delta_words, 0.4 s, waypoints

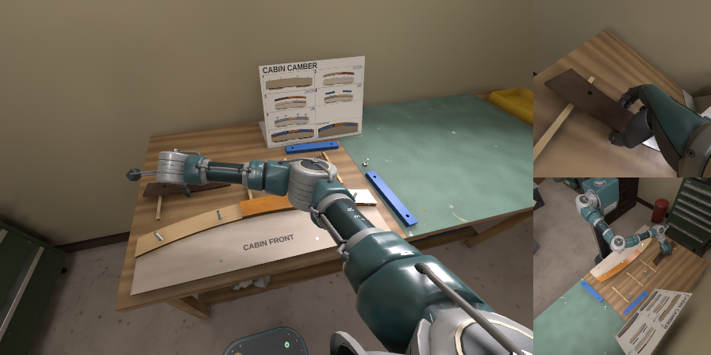R -265 549 428, -5 100 0, -20 -1 98, 59, tips 15 10 124, 24 84 125, 6 84 125, -10 40 66, -21 39 60. Base. Head -13 50. Camera 568, 0 76 64, 100 0 0

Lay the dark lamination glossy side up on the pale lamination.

R left 2 down 1 away 3 close 10t500505500i500495500m500495500r500500500l500500500 B500500500
